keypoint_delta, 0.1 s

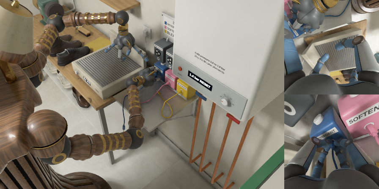R 50 1200 1420, 57 38 73, -14 92 -37, 11, tips 0 -10 176, 15 10 178, -2 20 181, -14 -1 179. L -148 1025 1394, 0 100 0, -39 0 -92, 35, tips 0 27 163, 146 0 157, 0 -27 163, -145 0 159. Base. Camera 2115, -3 70 71, 100 4 0

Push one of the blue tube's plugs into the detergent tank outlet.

R501502501501496501500504497t500498500i501499499m500500499r499500499 L500500501496499496504500502t500500500i500500500m500499500r498500498 B500500500
